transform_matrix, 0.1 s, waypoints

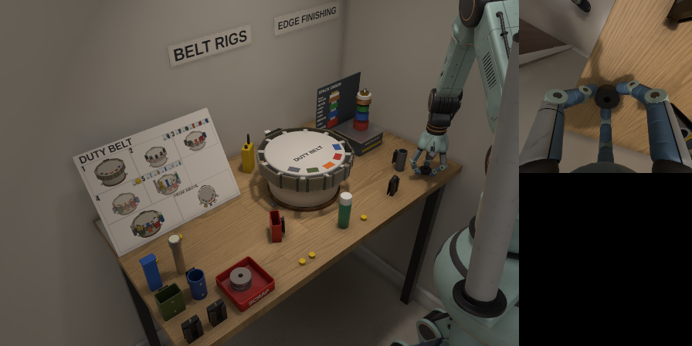R 326 -259 33, 0 0 -100, 100 4 0, 32, tips 0 -21 146, 23 13 146, -21 13 146. Camera -252 790 832, 67 -45 -59, -58 -81 -4
matrix: -0.042 0.999 0.003 0.326 0.999 0.042 -0.003 -0.259 -0.003 0.003 -1.000 0.033; gripper: 0.032; thumb: 0.000 -0.021 0.146; index: 0.023 0.013 0.146; middle: -0.021 0.013 0.146

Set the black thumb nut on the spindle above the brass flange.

matrix: -0.150 0.989 0.005 0.340 0.989 0.150 -0.003 -0.258 -0.004 0.004 -1.000 0.086; gripper: 0.017; thumb: 0.000 -0.010 0.141; index: 0.008 0.005 0.139; middle: -0.006 0.004 0.139
